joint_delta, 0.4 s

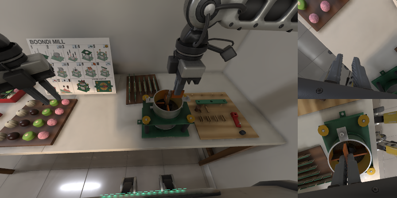R joints 111 39 -94 119 -72 90 -10, 353 -114 1062, 0 0 -100, -100 2 0, 4. L joints 126 72 -111 124 -74 95 -94, 341 290 1061, 1 0 -100, 57 -82 0, 20. Torso joints 424. Base. Camera 118 -5 1294, 66 -4 -75, -6 -100 0

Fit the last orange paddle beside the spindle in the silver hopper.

R496500489504491489501496 L499500499500499499500500 B500500500
